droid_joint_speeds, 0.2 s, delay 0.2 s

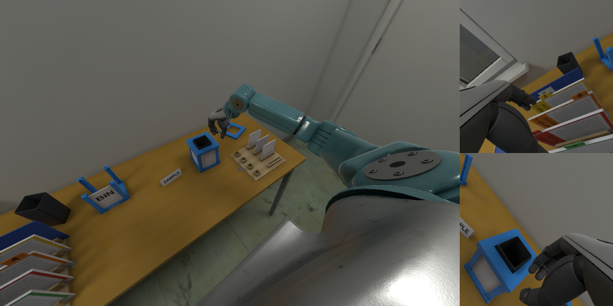R joints 44 50 -33 90 52 -65 12, 570 -352 193, 0 0 -100, 98 18 0, 25, tips 15 27 125, 21 67 125, 4 67 126. L joints 20 42 5 129 31 -105 35, 439 374 272, 0 0 -100, -95 -31 0, 96, tips 15 12 123, 21 -106 124, 4 -106 125. Torso joints 339. Base. Head -39 47. Camera 121 -50 654, 53 -43 -73, -63 -78 0

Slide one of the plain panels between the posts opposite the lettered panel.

[0.00, 0.00, 0.00, 0.01, 0.00, 0.00, 0.01, 0.74, 0.000, 0.000, 0.000, 0.000, 0.000, 0.000, 0.000, 0.000, 0.000, -0.01, 0.00, 0.01, 0.00, 0.00, 0.00, 0.00, 0.00, 0.000, 0.000, 0.000, 0.000, 0.000, 0.000, 0.000, 0.000, 0.000, 0.000, -0.049, -0.170, -0.38, 0.00, 0.00]
